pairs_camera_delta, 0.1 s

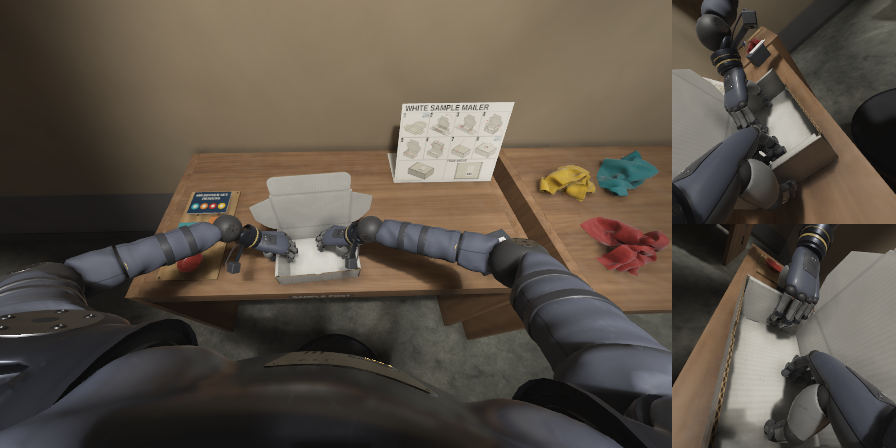R -10 98 774, 0 54 84, -93 -32 20, 66, tips 15 8 124, 21 89 125, 4 90 125, -12 92 121, -27 93 108. L -177 118 748, 0 53 84, -99 10 -6, 24, tips 15 -29 124, 21 -67 125, 4 -68 125, -12 -67 122, -28 -65 109. Base. Head 8 57. Camera 720, 0 -54 -84

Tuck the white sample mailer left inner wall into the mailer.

R: position x=+7 y=+13 z=+13 rotation rx=-1.0 ry=+1.0 rz=-0.7 grip=+5 thumb thumb_x=+0 thumb_y=-5 thumb_z=+0 index index_x=+1 index_y=+1 index_z=+0 middle middle_x=+0 middle_y=-1 middle_z=+1 ring ring_x=+0 ring_y=+0 ring_z=+0 little little_x=+0 little_y=-1 little_z=+0 | L: position x=-4 y=+2 z=+5 rotation rx=-0.5 ry=-0.2 rz=+0.1 grip=-16 thumb thumb_x=+1 thumb_y=-16 thumb_z=-5 index index_x=+0 index_y=+8 index_z=-2 middle middle_x=+0 middle_y=+4 middle_z=-1 ring ring_x=+0 ring_y=+4 ring_z=-1 little little_x=+0 little_y=+1 little_z=+0
